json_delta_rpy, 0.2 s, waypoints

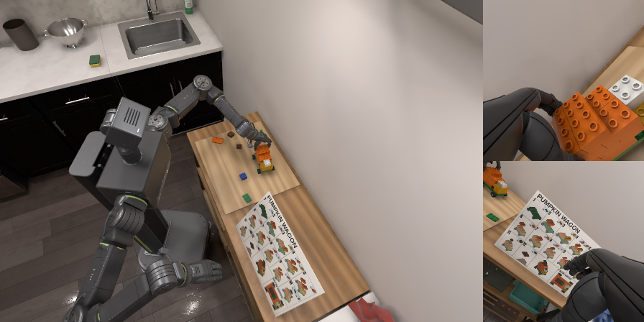R 358 -340 1152, 0 1 -100, 91 42 0, 81, tips 13 -10 103, 18 89 104, 3 90 105, -11 90 102, -24 88 86. L 533 359 924, 4 0 -100, -93 -38 -3, 58, tips 12 -2 104, 20 -72 105, 5 -73 104, -9 -36 47, -19 -35 43. Base. Camera 480 -497 2068, -4 55 -83, 99 10 2

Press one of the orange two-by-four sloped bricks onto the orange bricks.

{"right": {"position": {"x": 1.3, "y": 1.3, "z": 0.1}, "rotation": {"roll": -0.1, "pitch": 0.1, "yaw": 0.0}, "thumb": {"thumb_x": -0.1, "thumb_y": 0.1, "thumb_z": 0.0}}, "left": {"position": {"x": 0.1, "y": 0.1, "z": -0.3}, "rotation": {"roll": 0.0, "pitch": 0.6, "yaw": 0.1}, "grip": 0.78, "thumb": {"thumb_x": -0.1, "thumb_y": 2.6, "thumb_z": -0.1}, "index": {"index_x": 0.0, "index_y": -3.3, "index_z": -0.5}, "middle": {"middle_x": 0.1, "middle_y": -3.0, "middle_z": 0.0}, "ring": {"ring_x": 0.8, "ring_y": 0.7, "ring_z": -0.3}, "little": {"little_x": 0.3, "little_y": 0.0, "little_z": 0.0}}, "base": {"forward": 0.3, "left": 0.7, "turn_left": 0.0}}
